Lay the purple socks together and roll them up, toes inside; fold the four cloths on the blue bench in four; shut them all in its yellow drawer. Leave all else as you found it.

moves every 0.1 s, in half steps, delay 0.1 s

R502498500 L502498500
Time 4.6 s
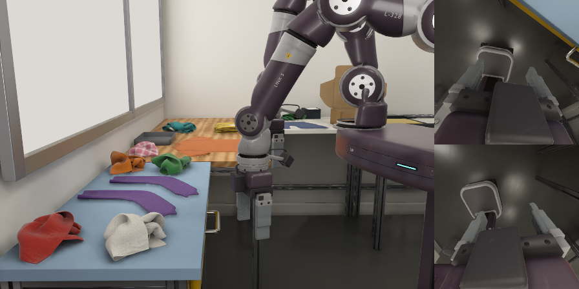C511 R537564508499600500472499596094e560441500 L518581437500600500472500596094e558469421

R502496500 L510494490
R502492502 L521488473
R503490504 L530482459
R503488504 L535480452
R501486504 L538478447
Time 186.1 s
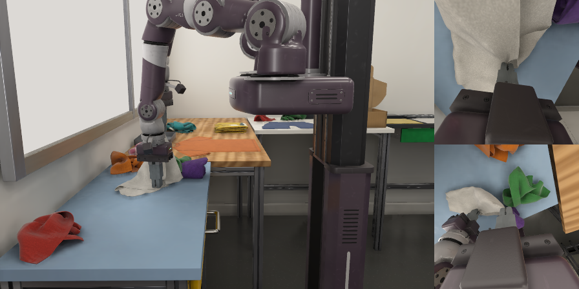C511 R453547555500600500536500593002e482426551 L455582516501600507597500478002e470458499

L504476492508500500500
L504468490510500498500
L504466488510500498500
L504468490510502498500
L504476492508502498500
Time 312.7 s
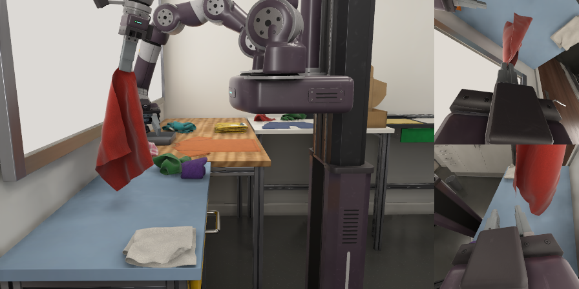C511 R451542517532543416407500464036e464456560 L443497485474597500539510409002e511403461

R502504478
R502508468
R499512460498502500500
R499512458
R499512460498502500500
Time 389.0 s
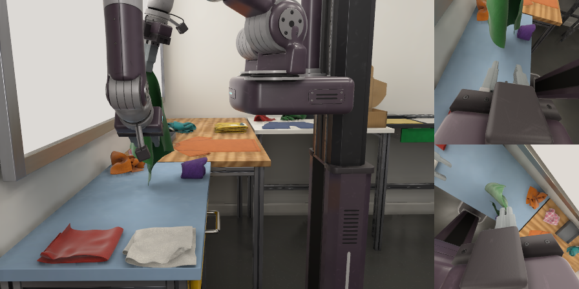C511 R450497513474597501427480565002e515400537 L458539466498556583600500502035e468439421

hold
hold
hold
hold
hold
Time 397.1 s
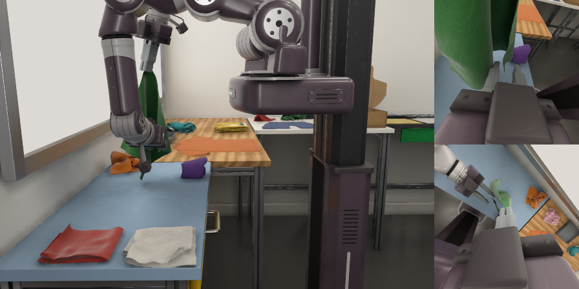C511 R450497513474597500427480565002e516400537 L459550509515540590599500484030e455459455

L502506514
hold
hold
L502498500
hold
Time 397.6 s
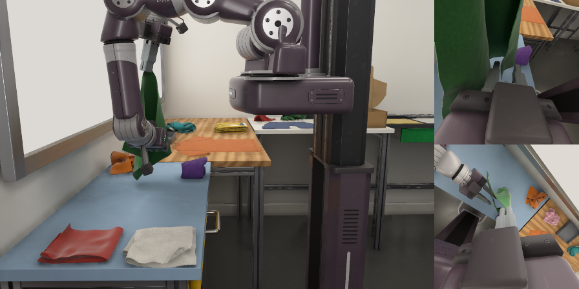C511 R450497513474597500427480565002e516400537 L459551511514540590599500485030e455460457

hold
hold
hold
hold
hold
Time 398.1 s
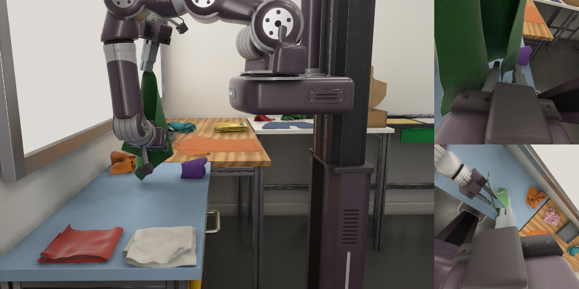C511 R450497513474597500427480565002e516400537 L459551511514540590599500485030e455460457

hold
hold
L502498500500500500494
hold
L502498500500500500494
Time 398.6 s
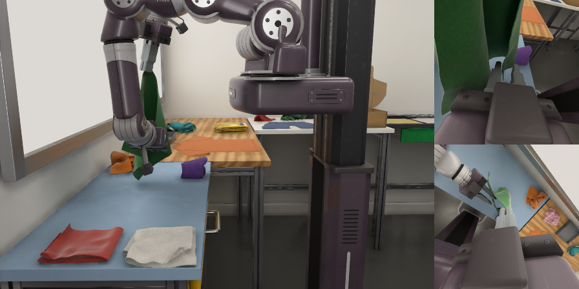C511 R450497513474597500427480565002e516400537 L459551511514540590599500485024e455460457

hold
L502500502500500500494
hold
L502498500500500500496
hold
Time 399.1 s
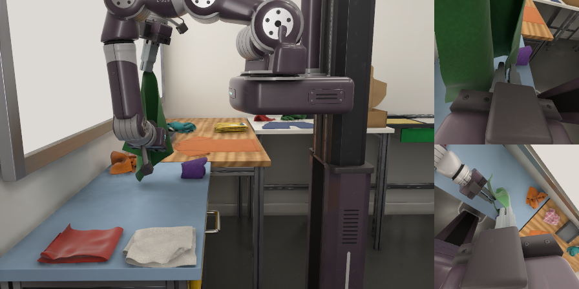C511 R450497513474597500427480565002e516400537 L459551511514540590599500485007e455460457

L502498500500500500497
hold
hold
hold
L502498500500500502497
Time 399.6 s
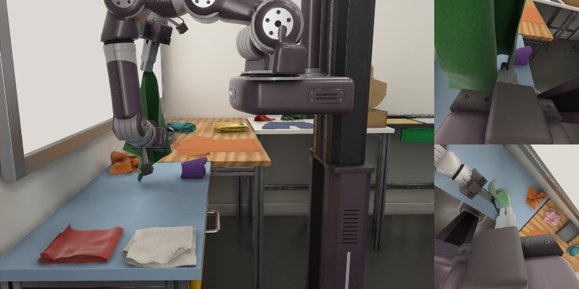C511 R450497513474597500427480565002e516400537 L459551511514540590599500485002e455460457

hold
hold
L502500500500500500504
hold
hold
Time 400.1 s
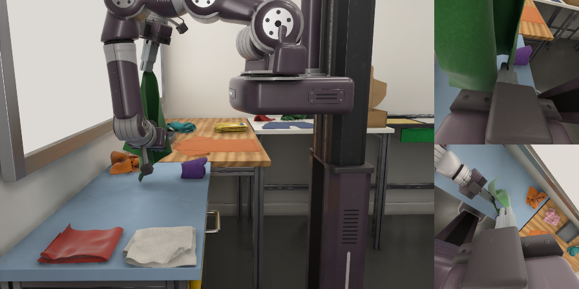C511 R450497513474597500427480565002e516400537 L459551511514540591599500485002e455460457

hold
hold
hold
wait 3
R506500502498508500500 L504492494496500500500
R508504504496518500500 L504484488494500500500
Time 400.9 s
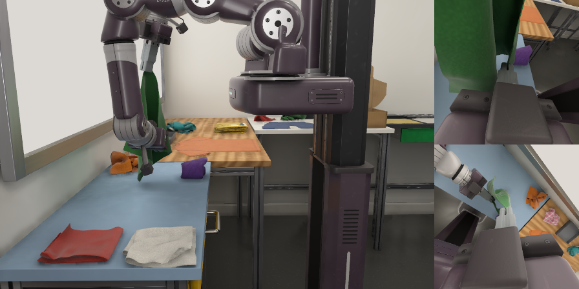C511 R450497513474597500427480565002e516400537 L459551511514540591599500485002e455460457

R510506508492528500500 L506478482492498500500
R512506508492532498500 L506476476490498502500
R512506508492534498500 L506474474488498502500
R512506508492534500500 L506474474488498500500
R512506510490534500500 L506474474488498500500
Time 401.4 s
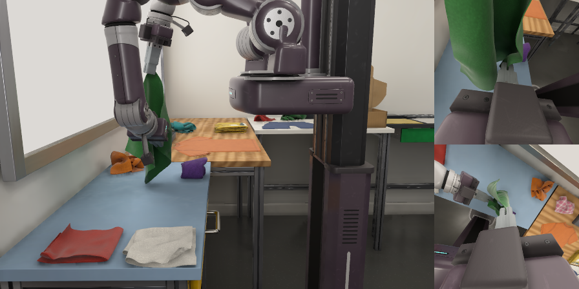C511 R452498515475597501446485583002e516400538 L460546505512548587599500487002e457450454

R512506510490536500500 L508474476488498500500
R512506510492536500500 L508474476488500500500
R512506510492534500500 L506474476488500502500
R512506508492534500500 L506474476488498502500
R514506508492534500500 L506474476490498500500
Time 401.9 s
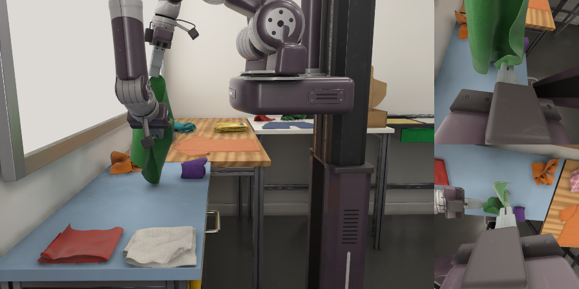C511 R455501517475597500479494598002e518400539 L461539497509558581599500489002e464435450

R512506510490534500500 L506474476490498500500
R510506510490534498500 L506474476488498502500
R512506508492536498500 L506474476486498502500
R512508508492536500500 L506474476486498502500
R512506508492534500500 L506474476488498504500
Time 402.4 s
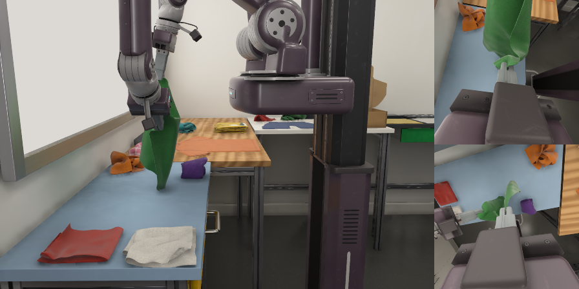C511 R458503519476597500513503599002e518400540 L462532490506567574600500492002e472424448

R510506506494534498500 L504474476488498506500
R510506506494536498500 L504474478486498506500
R510506506492536498500 L504474478486496506500
R510506506492534498500 L506474478486496506500
R510506508494534498500 L506472478486498506500
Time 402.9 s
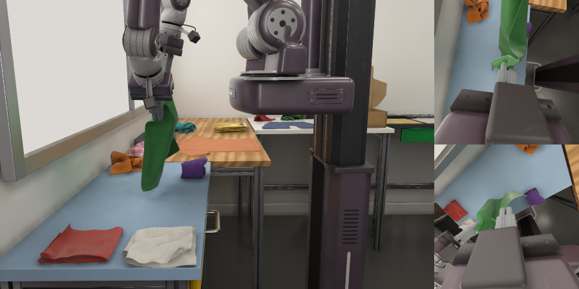C511 R460505521478598501544509589002e518400540 L462525484499576565600505495002e482414447

R510506508494534498500 L504472478484498506500
R510506506492534500500e500498500 L506474478486496506500e554472505
R510506506492536500500 L506474480486496506500e554474505
R512506506494536498500 L506474478486498504500
R512508506494534498500 L504474478486498506500
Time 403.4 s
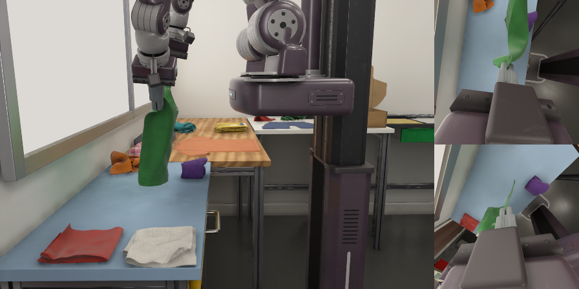C511 R462507523480598501571514569002e518400540 L463518478493584555599511497002e496405448

R510508506492534498500 L504476478486496506500
R510506506492536498500 L504474478486496506500
R510506506494534498500 L504474478486498506500
R508504506494526498500 L504480484488498504500
R506502504496518500500 L504486490492498502500
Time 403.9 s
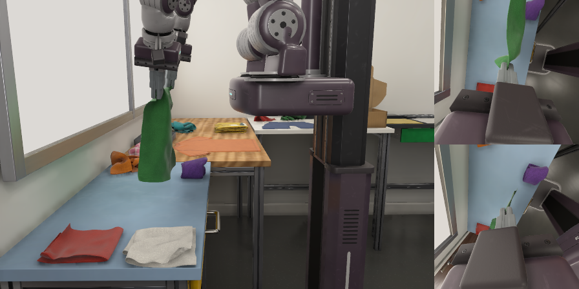C511 R465510524482598500589516542002e517401540 L464511471486589543599517498002e508400449

R502500502498510500500 L502492494
L500498498498500500500
hold
hold
hold
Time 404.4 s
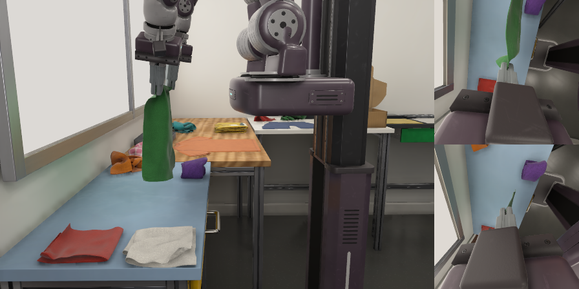C511 R465510525483598500592516536002e518401540 L464510470485590541599517498002e509399450

L502498500
hold
hold
hold
hold
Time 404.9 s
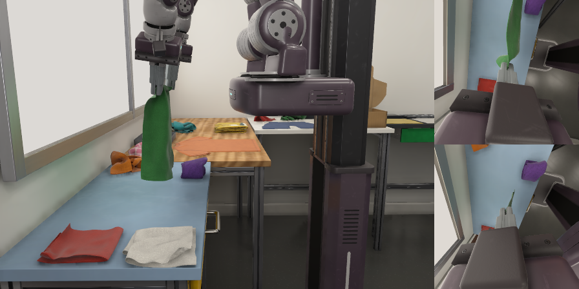C511 R465510525483598500592516536002e518401540 L464510470485590541599517498002e510399450

hold
hold
hold
hold
hold
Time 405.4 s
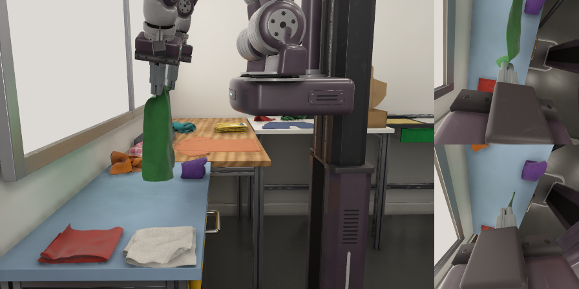C511 R465510525483598500592516536002e518401540 L464510470485590541599517498002e510399450

hold
hold
hold
hold
R502500502 L502498500496498504500
L502498498492498506500
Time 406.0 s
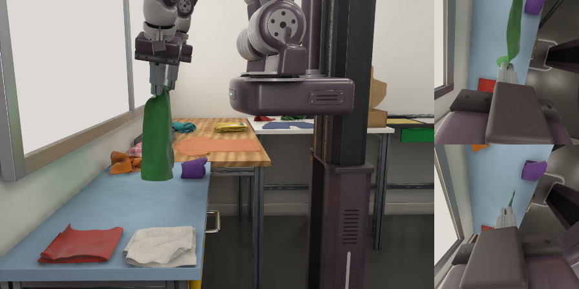C511 R465510525483598500592516536002e517401540 L464510470485590540599517498002e510399450

R502500504 L502500498488498508500
R502500504 L502500498486496508500
L502500498484496510500
R502500502 L500500498484496510500e528500510
R502500504 L500500498484496510500
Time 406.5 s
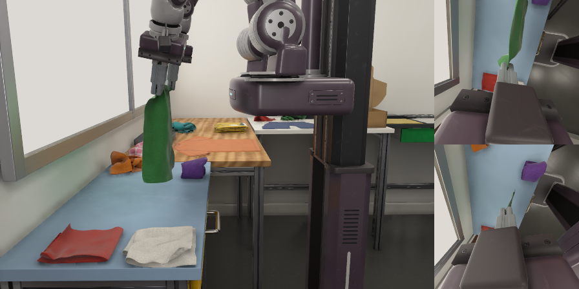C511 R465510525483598500592516536002e518401541 L464510469476593528597525499002e516398452

L502500498486496508500
L502498498488498506500
R500500500 L500500498492498506500
hold
hold
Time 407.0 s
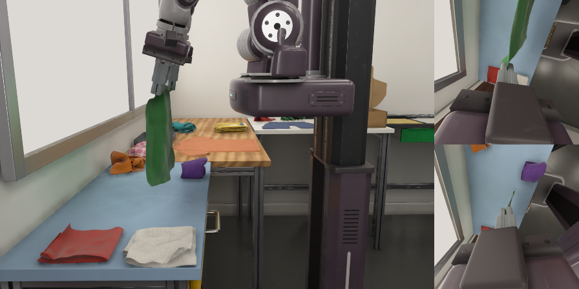C511 R465510526483598500592516536002e518401541 L464510469470593518595531499002e519399453

hold
hold
hold
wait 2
R502504502 L502502498498500500500
R502508504 L502508498498500498500
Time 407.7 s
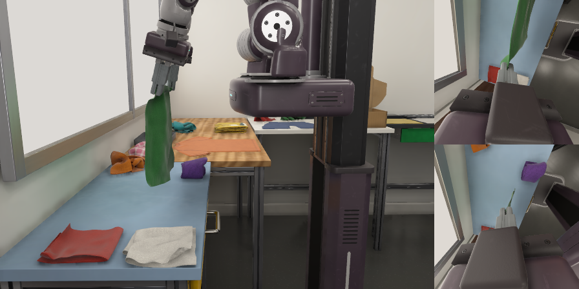C511 R465511526483598500592516536002e517401541 L464511469469594518595531499002e519399453

R500514504502500498500 L502516498498500498500
R500516504 L502518496498500498500
R500514502500500498500 L502514496498500498500
R502510502 L502508498
Re494502500 L502504500e502506500
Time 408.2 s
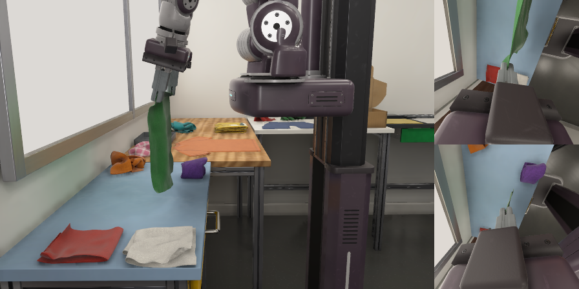C511 R465515527484599500592515536002e514403540 L464515468471594516596529498002e515400454

Re496500500 Le506506500
hold
hold
L500498500
hold
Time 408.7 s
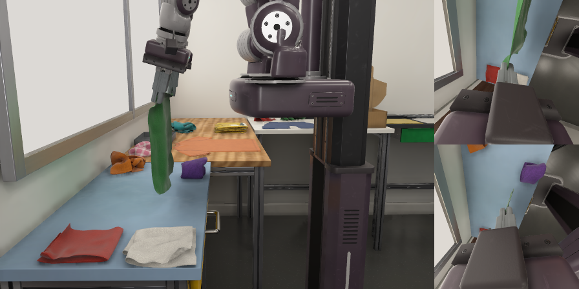C511 R465515527484599500592515536002e513402540 L464515468471594516596529498002e516401454

hold
hold
hold
hold
hold
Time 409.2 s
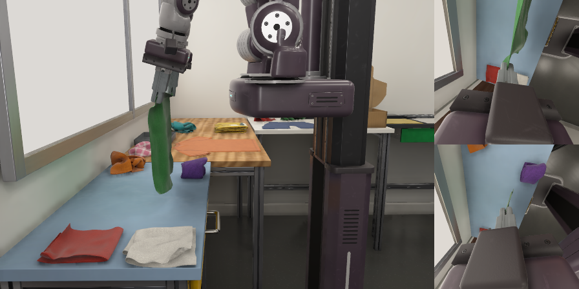C511 R465515527484599500592515536002e513402540 L464515468471594516596529498002e516401454

hold
hold
R502512500500500498500e474496492 L502512500500500496500
R502528500500500496500 L500528502502500494500
R492540500500500496500 L490538502504500494500
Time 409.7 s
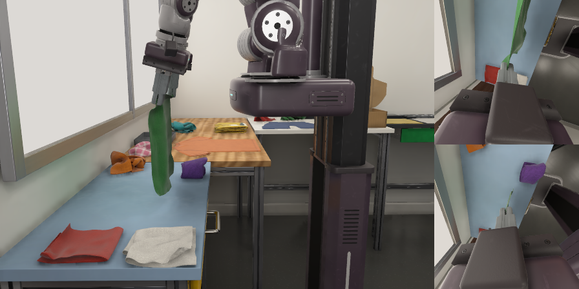C511 R465518527486599501592513536002e509402538 L464518468474595517596527498002e512402454

R480544500 L482542500
R470540500500498498500 L472538500502500498500
R464534503500498498500 L466534501
R462532503500498498500 L462532501500500498500
R462532501500498498500 L460532501
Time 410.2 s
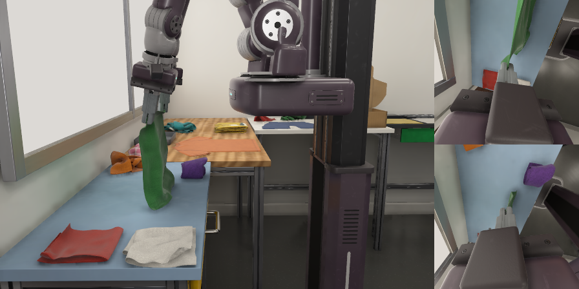C511 R457529527489599500592510538002e494410535 L456529468477596518597523498002e499412455

R460534501500498498500 L460530501502500500500
R460534501500498498500 L460530501502500500500
R462532501500498498500 L460532501
R462530503 L460530501500500500500
R460530503500498498500 L460530501
